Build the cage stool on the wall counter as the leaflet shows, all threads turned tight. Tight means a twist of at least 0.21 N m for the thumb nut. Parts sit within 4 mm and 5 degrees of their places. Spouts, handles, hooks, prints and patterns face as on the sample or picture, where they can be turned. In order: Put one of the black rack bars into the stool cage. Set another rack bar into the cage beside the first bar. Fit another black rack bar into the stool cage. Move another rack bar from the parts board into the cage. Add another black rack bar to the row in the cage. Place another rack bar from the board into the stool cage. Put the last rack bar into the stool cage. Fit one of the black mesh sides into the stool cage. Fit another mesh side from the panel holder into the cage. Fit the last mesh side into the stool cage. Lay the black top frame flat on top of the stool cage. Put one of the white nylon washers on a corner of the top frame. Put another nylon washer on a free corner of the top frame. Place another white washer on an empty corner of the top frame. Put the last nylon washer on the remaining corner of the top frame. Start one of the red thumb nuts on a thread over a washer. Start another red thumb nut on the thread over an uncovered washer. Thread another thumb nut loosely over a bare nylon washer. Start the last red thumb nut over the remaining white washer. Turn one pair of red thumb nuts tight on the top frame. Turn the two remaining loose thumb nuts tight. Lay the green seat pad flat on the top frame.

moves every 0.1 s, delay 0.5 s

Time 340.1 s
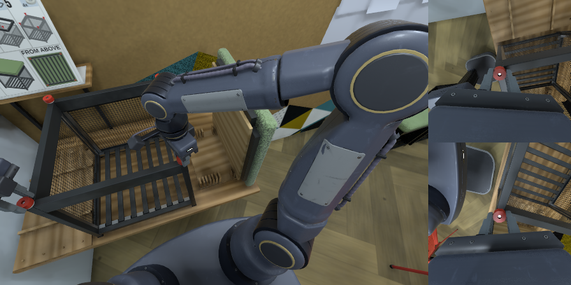C554 R478621324500600500443500582028e546532299 L384621294500600500510500600027e414534227

R500499500501555500500 L501498499500557500500
R500499500500555500500 L501498499500557500500
R501498499500555501506 L501498499500557500500e498501498
R501498499500554501500 L501498499500556500500
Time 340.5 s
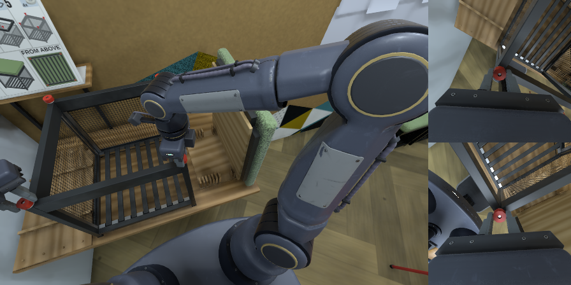C554 R478621324500600500520500598028e545531298 L384621294500600500580500560027e413535226

R501498499500555500500 L501498499501557500500
R501498499500554500500 L501498499500556500500
R501498499500555500500 L501498499500557500500e495502497
R500498499501555500500 L501498499500556500500
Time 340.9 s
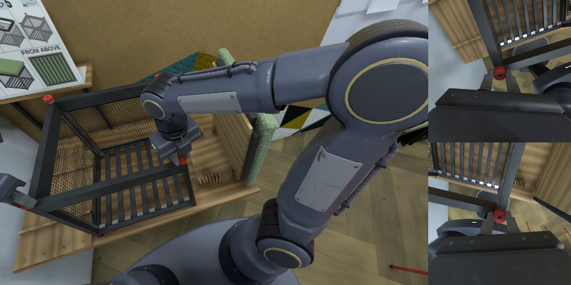C554 R478621325500600500585500552028e543530295 L384621294500600500598500480027e413535226

R500498499501555500500 L501498499500556500500
R500498499500554501500 L501498499500556500500
R500498499500555501500 L501498499500557500500e493505495
R500498499500554501500 L501498499500556500500
